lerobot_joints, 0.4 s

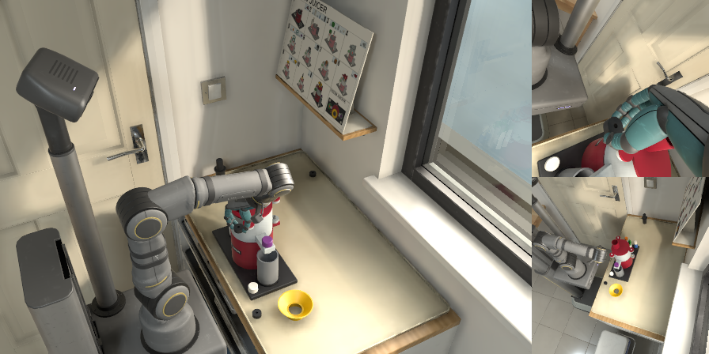R joints -16 -10 -16 111 28 99 -122, 292 72 255, 0 -1 -100, -54 84 -1, 19, tips 13 23 104, 18 56 105, 3 54 104. Torso joints 495. Base. Camera -70 -818 1177, 35 70 -62, 90 -45 0
{"j1.pos": -15.8, "j2.pos": -10.4, "j3.pos": -15.7, "j4.pos": 110.9, "j5.pos": 28.2, "j6.pos": 99.0, "j7.pos": -122.0, "grip.pos": 24, "thumb_x.pos": 12.6, "thumb_y.pos": 23.2, "thumb_z.pos": 104.3, "index_x.pos": 17.9, "index_y.pos": 55.9, "index_z.pos": 105.3, "middle_x.pos": 3.0, "middle_y.pos": 54.4, "middle_z.pos": 104.3, "t1.pos": 494.7, "forward.pos": 0.0, "left.pos": 0.0, "turn_left.pos": 0.0}

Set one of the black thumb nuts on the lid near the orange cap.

{"j1.pos": -25.5, "j2.pos": 3.1, "j3.pos": -5.9, "j4.pos": 89.3, "j5.pos": 31.4, "j6.pos": 108.2, "j7.pos": -121.3, "grip.pos": 6, "thumb_x.pos": 13.6, "thumb_y.pos": 33.0, "thumb_z.pos": 102.1, "index_x.pos": 17.0, "index_y.pos": 48.2, "index_z.pos": 103.3, "middle_x.pos": 3.2, "middle_y.pos": 52.2, "middle_z.pos": 103.6, "t1.pos": 494.7, "forward.pos": 0.0, "left.pos": -0.1, "turn_left.pos": 0.0}
